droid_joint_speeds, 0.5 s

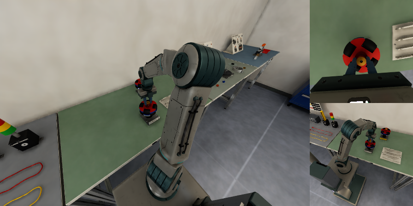R joints 77 18 61 114 -18 57 -1, 438 -177 145, 1 0 -100, -11 -99 0, 28. Torso joints 467. Base. Camera -11 101 633, 58 -44 -68, -60 -80 0

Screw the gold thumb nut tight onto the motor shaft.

[-0.35, -0.14, -0.45, 0.01, 0.20, -0.06, 1.90, 0.84, 0.001, 0.000, 0.000, 0.000]
